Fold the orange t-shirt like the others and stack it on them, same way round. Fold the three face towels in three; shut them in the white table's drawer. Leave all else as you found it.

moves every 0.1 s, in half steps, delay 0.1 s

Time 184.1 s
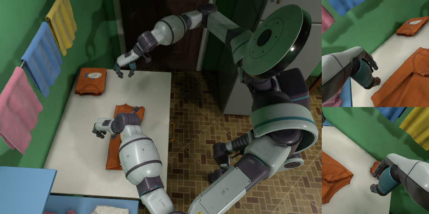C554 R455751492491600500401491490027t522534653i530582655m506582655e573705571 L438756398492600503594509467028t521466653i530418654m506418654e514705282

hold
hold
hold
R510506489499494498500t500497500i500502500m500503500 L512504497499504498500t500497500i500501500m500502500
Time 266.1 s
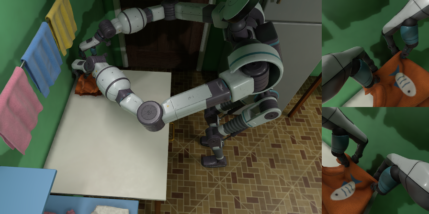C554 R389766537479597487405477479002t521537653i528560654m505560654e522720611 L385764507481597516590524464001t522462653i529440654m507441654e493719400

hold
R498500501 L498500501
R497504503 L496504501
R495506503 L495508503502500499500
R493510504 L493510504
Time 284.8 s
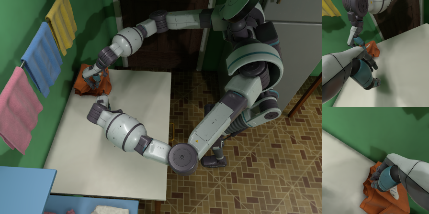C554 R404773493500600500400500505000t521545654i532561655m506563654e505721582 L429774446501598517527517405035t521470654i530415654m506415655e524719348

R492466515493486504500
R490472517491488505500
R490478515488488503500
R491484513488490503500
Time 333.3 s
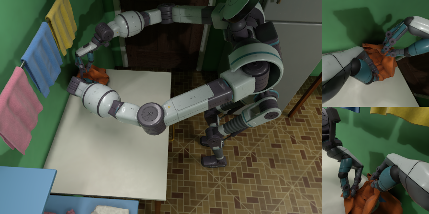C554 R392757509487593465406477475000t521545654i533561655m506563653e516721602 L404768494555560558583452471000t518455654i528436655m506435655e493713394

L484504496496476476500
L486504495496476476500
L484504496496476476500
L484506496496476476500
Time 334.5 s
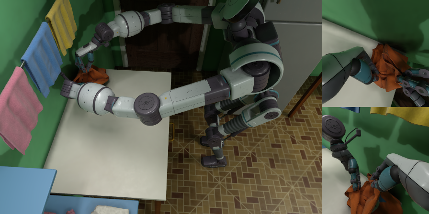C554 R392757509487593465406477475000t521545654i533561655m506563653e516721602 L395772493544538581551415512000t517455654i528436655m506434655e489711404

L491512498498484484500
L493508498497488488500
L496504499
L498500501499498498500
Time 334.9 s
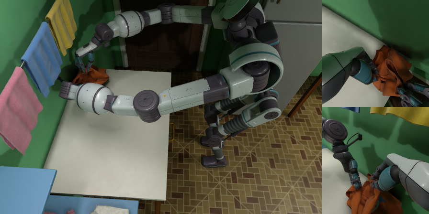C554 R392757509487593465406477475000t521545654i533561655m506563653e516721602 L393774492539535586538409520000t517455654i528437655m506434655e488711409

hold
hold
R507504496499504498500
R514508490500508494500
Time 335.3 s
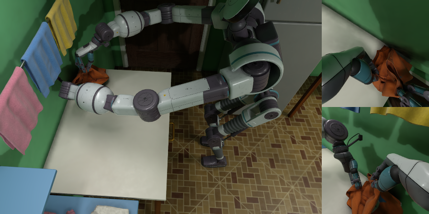C554 R393757509487593465406477476000t521545654i533561655m506563653e516721602 L393774492539534586537409520000t517455654i528437655m506434655e488712409

R523512484500512492500
R526514481499516490500
R530522480499518488500
R529524476499518488500
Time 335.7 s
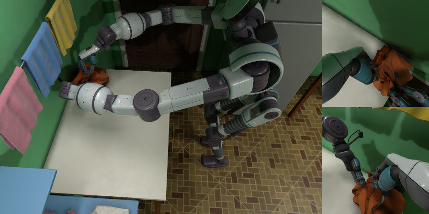C554 R397759506489593466403483485000t521545654i533561655m506563653e517722602 L393774492539534586537409520000t517455654i528437655m506434655e488712409

R526530474497516488500
R524532475497516488500
R523534477497516488500
R521534478497514490500
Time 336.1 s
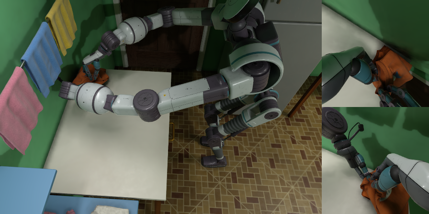C554 R403765500493593465400491497000t521545654i533561655m506563653e517726600 L393774492539534586537409520000t517455654i528437655m506434655e488712409

R518536481497512490500
R514534484499510490500
R509528487498508492500
R506522492498506494500
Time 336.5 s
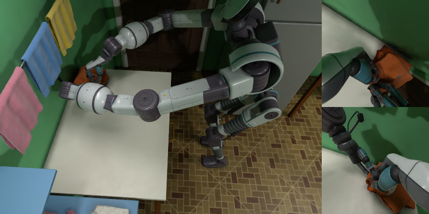C554 R407773496497593463400499506000t520545654i533561655m506563653e517730597 L393774492539534586537409520000t517455654i528437655m506434655e488712409

R503512495
R499504498
R500502500
hold
Ri496482492
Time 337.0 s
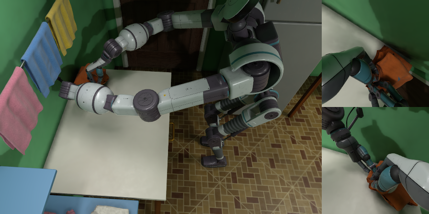C554 R407775496497593463400500507000t520545654i533561655m506563653e517731596 L393774492539535586537409520000t517455654i528437655m506434655e488712409

Rt503521492i497489495m500498498
R502500499t502505497i498507500m500508500
R504500501t502494499i499514500m500513501
R504500501t502491500i498516500m500514501
R504498501t501489501i499514499m500511501
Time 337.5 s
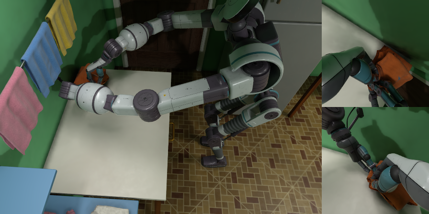C554 R407775496497593463400500507002t521546652i530568655m506570653e517731597 L393774492539534586537409520000t517455654i528437655m506434655e488712409

R504498501t500495501i500508500m500508501
Rt500499501i500506501m500503501
R501500502m500499500
R501500502i500504501m500497500
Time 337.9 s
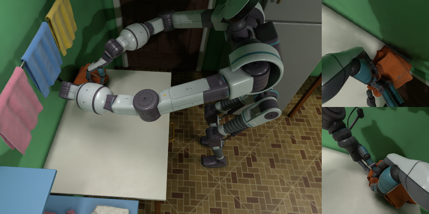C554 R409774496497593463400500507022t522537654i530578654m506581655e517731597 L392774492538535586537409520000t517454654i528436655m506434655e488712409

hold
hold
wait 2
R501488504502500501500i501502501
R504476507505500503500
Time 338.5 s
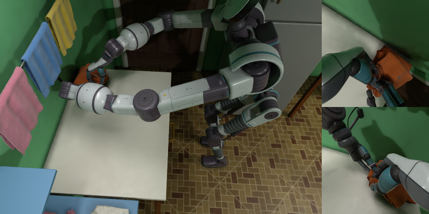C554 R409774496497593463400500507021t522537654i530579654m506579655e517731598 L392774492538535586537409520000t517454654i528437655m506434655e488712409

R508470508507500504500i500500501 Lt507470489i501518492
R510470508507500502500i500498500 Lt506476492i501515494m500508496
R508470508507500502500i500497499 Lt506475492
R506472507505498503500i500498499 Li499515494
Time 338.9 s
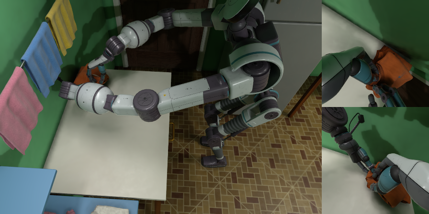C554 R410769498495594467400497507022t522537654i530580655m506578655e517728599 L393774492539534586537409520000t518455654i530437655m506434655e488712409

R505484505503498503500 Lt506474491
Li500516494
R500500500 Lt506473490i500517493
Lt506472490m501509496
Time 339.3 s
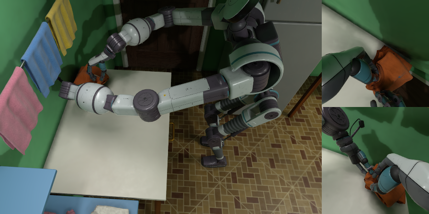C554 R411765499493595469400495507021t522537654i530578654m506578655e518726601 L393774492539534586537409520000t518455654i531438655m506434655e488712409

hold
Lt505471489i497516493
R501498502502500499500t499499499i500501500m500501500 Lt505470489i497517493m500510495
R504496507504498501500t499496499i500505500m500505500
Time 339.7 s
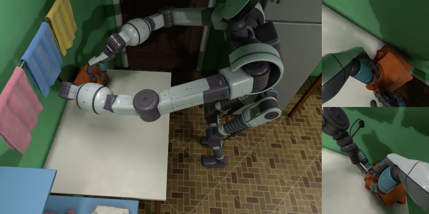C554 R411765499493595469400495507021t522537654i530578654m506578655e517726601 L393774492539534586537409520000t518454654i531438655m506434655e488712409

R510492514507496502500t500492500i500508500m500508500 Li498518492
R514490523510494506500t500490500i500510500m500510500 Lt506468488i497518492m501510495
R518488530512492507500t500489500i500511500m500511500
R521490534517490510500t500491500i500509500m500509500 L500500500m501511495
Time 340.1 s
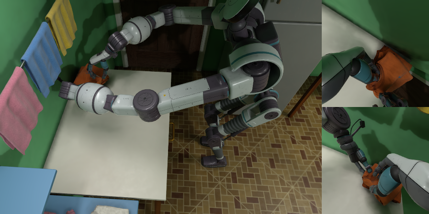C554 R413764503491596475400492503039t521529653i530588654m506588655e519725603 L393774492539534586537409520000t519454654i533439655m506435655e488712409

R521494540520490511500 Lt505468487
R520500538520488513500
R519506539518486514500
R516514535516488512500
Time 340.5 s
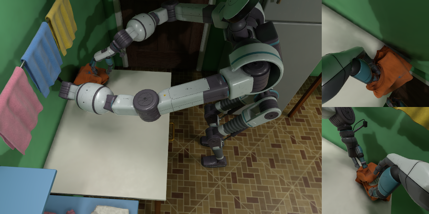C554 R417762511484598487402483493053t521522653i530595654m506595655e523722610 L393774492539534586537409520000t519453654i535439654m505435655e488712409

R512522530516490512500
R508524523511490511500
R506518515508492508500
R502510508
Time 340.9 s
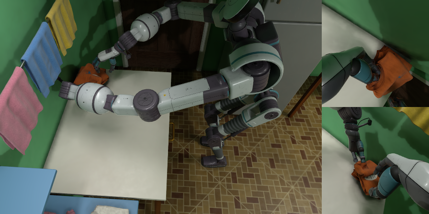C554 R419767518475597495405475483053t521522653i530595654m506595655e529723617 L393774492538534586537409520000t519453654i535439654m505435655e488712409

hold
R500502500
hold
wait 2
R499506498
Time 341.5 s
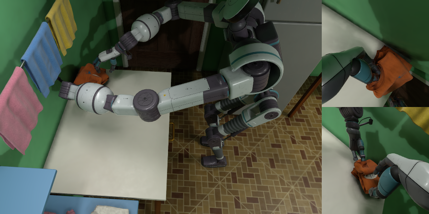C554 R419767518475597496405475483053t521522653i530595654m506595655e529723617 L393774492539534586537409520000t519453654i535439654m505435655e488712409

R499514498
R498524501
R497530503
R496534501
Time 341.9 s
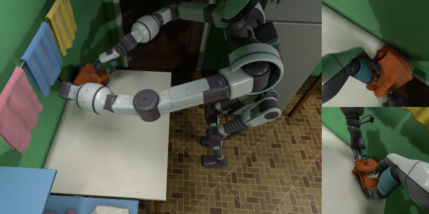C554 R419772518475597496405475482053t521522653i530595654m506595655e529725616 L393774492539534586537409520000t519453654i535439654m505435655e488712409

R498534501
R498532501499500502500
R498532501
R498526501
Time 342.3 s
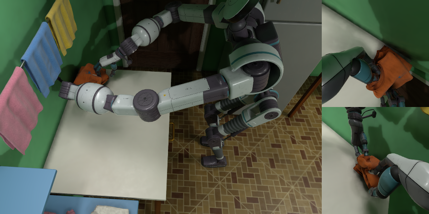C554 R418779518474597495405474483053t521522653i530595654m506595655e530728615 L393774492539535586537409520000t519453654i535439654m505435655e488712409

R498518501
R500510500
hold
hold
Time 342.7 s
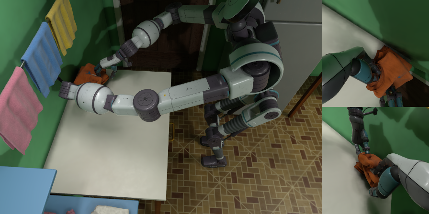C554 R418781518474596495405474483053t521522653i530595654m506595654e531729615 L393774492538535586537409520000t519453654i535439654m505435655e488712409

hold
Ri499500500
R498504501
hold
hold
R500504500i500500501
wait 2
Rm499500500
Ri501500500
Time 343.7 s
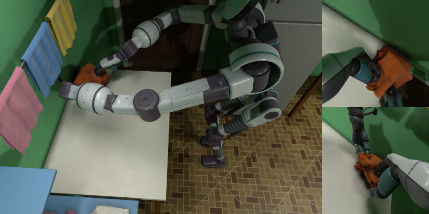C554 R418781518474596495405473483053t521521653i530595655m505595655e531729615 L393774492539534586537409520000t519453654i535439654m505435655e488712409

hold
Rm500500501
Ri500501499
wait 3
Rt500504500i500497500m500496500
Rt500505500i500496501m500494500
Rt500505500
R500506500t500504500i500495500m500494500
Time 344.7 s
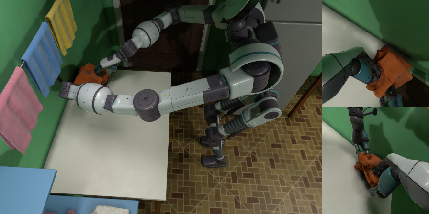C554 R418781518474596495405473483048t521525653i530593655m505593655e531729615 L393774492538534586537409520000t519453654i535439654m505435655e488712409

Rt500504500i500493500m500499500
Rt500504500
R502504499t500504500i500494500
Rt500504500i500492499
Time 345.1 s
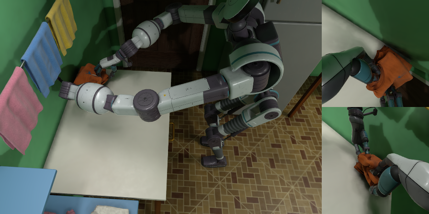C554 R418781518473596495405473483041t522529653i530589655m505592655e531729615 L393774492538534586537409520000t519453654i535439654m505435655e488712409

R501506502t500504500i500492499
Rt500504500i500492499
Rt500504500i500498500
R502506499t500504500
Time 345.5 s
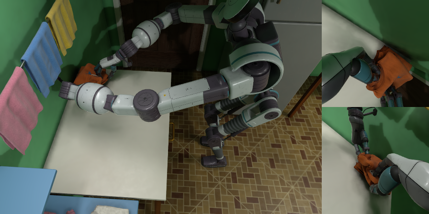C554 R418781518473596495405473483034t522534653i530584655m505592655e531729615 L393774492538534586537409520000t519453654i535439654m505435655e488712409

Rt500504500
Rt500504500
Rt499504500
R502504501t499504499
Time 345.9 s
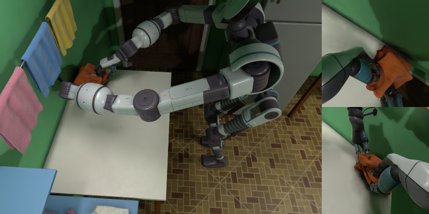C554 R418781518473596495405473483030t522538653i530585655m505592655e531729615 L393774492539534586537409520000t519453654i535439654m505435655e488712409

Rt500504499
R500506500t500504500i500498499
Rt500502500
Rt500502500
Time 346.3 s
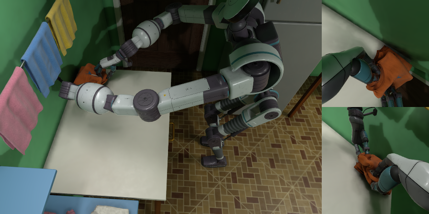C554 R418781518474596495405473483025t522543653i530585655m505592655e531729615 L393774492539534586537409520000t519453654i535439654m505435655e488712409

Rt500503500
R501504502
Ri500499499
Rt500503500i500499500
Rt500503500
Rt500503500i500501500
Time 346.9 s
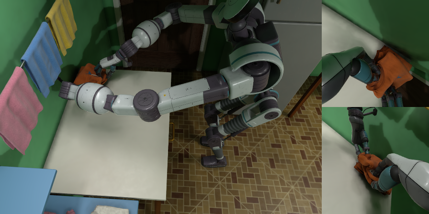C554 R418780518474596495405473483021t522547653i530586655m505592655e531729615 L393774492539534586537409520000t519453654i535439654m505435655e488712409

Rt500503500
Rt500504500
hold
R500504500t500504500
Rt500505499
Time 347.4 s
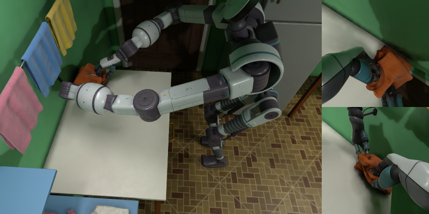C554 R418781518474596495405473483019t522550654i530587655m505592655e531729615 L393774492539534586537409520000t519453654i535439654m505435655e488712409

Rt500506498i500496499m501497499
Rt501515494i500490498m501493498
Rt502522490i500484496m500490497
Rt503521490i500484496m500491498
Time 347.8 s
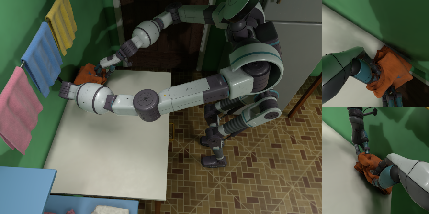C554 R418781518474596495405473483006t522559651i530583654m506589654e531729615 L393774492539534586537409520000t519453654i535439654m505435655e488712409

hold
Rt502517492
Rm500494498
R502506499
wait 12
R500504500
hold
hold
hold
hold
hold
hold
R499500504501498498500
R496498507501496498500 L501500502
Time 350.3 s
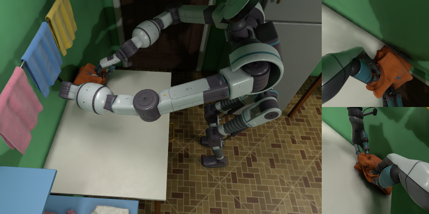C554 R418780518474596495405473483003t522561650i530583654m506587653e531729615 L393774492539534586537409520000t519453654i535439654m505435655e488712409

R492494510499492498500 L500500506
R490490515499488498500t502518492 L500498508
R485490523501484498500 L501498510
R484492525501482498500i499486496 L501498512
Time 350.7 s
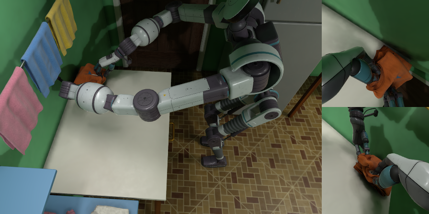C554 R416779520475597494406475476003t522561650i530582654m506586653e531725617 L393774493538534586537409520000t519453654i535439654m505435655e488711409

R486496524499482498500m500494499 L501500512
R486496524499482498500 L501500512
R488498524499482498500 L504500514
R487498522499482498500i500485496 L504500514
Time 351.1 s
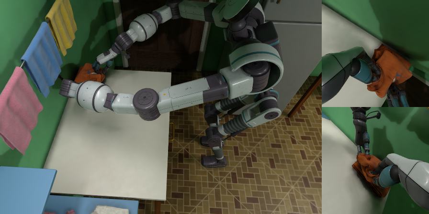C554 R414778525478597492410476464003t522561650i530583654m506586654e531720620 L393774496539534586537409520000t519453654i535439654m505435655e488712411

R491498519500486500500 L503500510
R494500516500490500500 L500502508t505474491i494513494m501508496
Lt504481494i495509496m501506497
R497500503 Lt504483495i496509497
